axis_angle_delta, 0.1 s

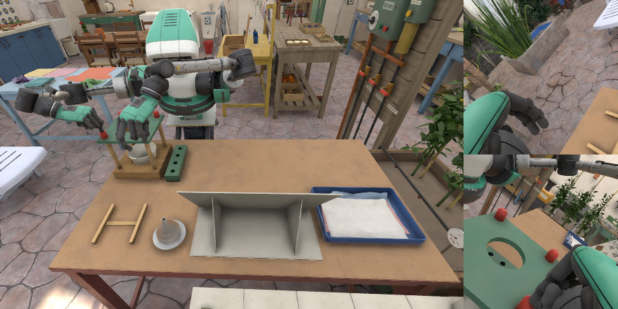R 459 -252 254, -14 29 -95, -15 94 30, 0, tips 21 44 80, 17 47 124, 6 44 75, -10 40 66, -22 38 59. L 649 -19 327, 18 -12 -98, -84 49 -22, 43, tips 15 -18 124, 24 -76 126, 6 -76 126, -10 -40 66, -22 -40 59. Base. Camera 1163 283 696, -77 -3 -63, -2 100 -3

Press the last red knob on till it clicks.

right position: 0.1 -0.1 -1.1; rotation: -0.84 0.55 0.01 0.6; thumb: 0.0 0.0 0.1; index: -0.1 0.0 0.0; middle: 0.0 0.0 0.1; ring: 0.0 0.0 0.1; little: 0.0 0.0 0.0
left position: 0.2 -0.1 -0.1; rotation: 0.51 0.86 -0.01 0.1; gripper: 4.2; thumb: 0.0 -0.1 0.0; index: 0.0 0.0 0.0; middle: 0.0 0.0 0.0; ring: 0.0 0.0 0.0; little: 0.0 0.0 0.0
base: 0.0 0.0 0.0
